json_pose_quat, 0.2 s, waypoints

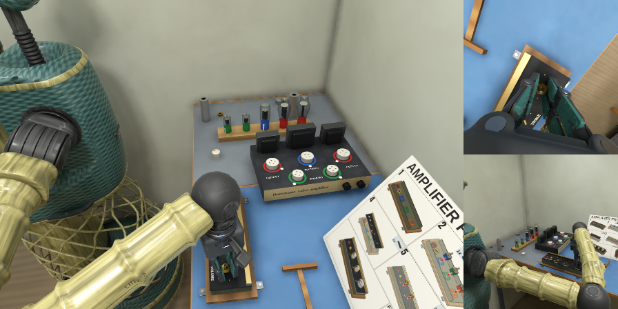R 518 -522 66, 0 0 -100, -97 -22 0, 18. Base. Camera 526 -875 685, 5 76 -64, 99 -11 -5
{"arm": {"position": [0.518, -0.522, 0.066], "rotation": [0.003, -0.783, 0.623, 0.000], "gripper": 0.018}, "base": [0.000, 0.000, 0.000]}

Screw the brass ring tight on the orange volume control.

{"arm": {"rotation": [-0.001, -0.627, 0.779, 0.001], "gripper": 0.000}}
